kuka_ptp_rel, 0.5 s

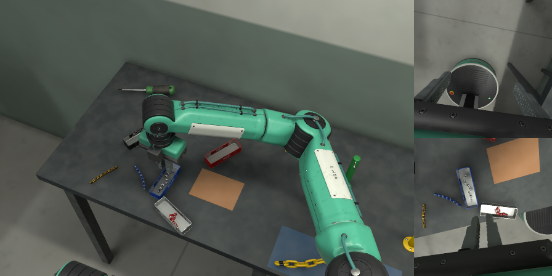R joints 72 63 -57 97 83 -107 125, 579 -440 170, 1 0 -100, -100 9 -1, 12. L joints 80 10 -64 101 85 -115 88, 499 -33 212, 0 0 -100, 0 -100 0, 110. Torso joints 544. Camera 216 88 1115, 25 -55 -80, -91 -40 -1

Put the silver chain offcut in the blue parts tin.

END
